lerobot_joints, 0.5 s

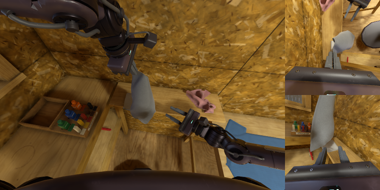R joints 63 82 -123 126 33 14 35, 409 -141 1144, 63 77 -14, 76 -57 30, 35. L joints 149 30 -116 119 -54 26 79, 451 30 1370, 35 -23 -91, -89 23 -40, 2. Torso joints 931. Base. Head 0 52. Camera 130 -2 1635, 62 0 -79, 0 -100 0
{"right_j1.pos": 62.9, "right_j2.pos": 82.3, "right_j3.pos": -122.6, "right_j4.pos": 125.7, "right_j5.pos": 32.8, "right_j6.pos": 14.2, "right_j7.pos": 34.7, "right_grip.pos": 32, "left_j1.pos": 149.2, "left_j2.pos": 29.7, "left_j3.pos": -116.1, "left_j4.pos": 118.6, "left_j5.pos": -54.4, "left_j6.pos": 26.0, "left_j7.pos": 78.7, "left_grip.pos": 2, "t1.pos": 930.7, "forward.pos": 0.0, "left.pos": 0.0, "turn_left.pos": 0.0, "pan.pos": 0.0, "tilt.pos": 51.6}

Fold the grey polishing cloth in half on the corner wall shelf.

{"right_j1.pos": 58.1, "right_j2.pos": 78.2, "right_j3.pos": -122.8, "right_j4.pos": 123.2, "right_j5.pos": 39.0, "right_j6.pos": 16.7, "right_j7.pos": 50.3, "right_grip.pos": 32, "left_j1.pos": 149.2, "left_j2.pos": 29.7, "left_j3.pos": -116.1, "left_j4.pos": 118.6, "left_j5.pos": -54.4, "left_j6.pos": 25.9, "left_j7.pos": 78.8, "left_grip.pos": 0, "t1.pos": 930.6, "forward.pos": 0.1, "left.pos": 0.0, "turn_left.pos": 0.0, "pan.pos": -0.1, "tilt.pos": 51.6}
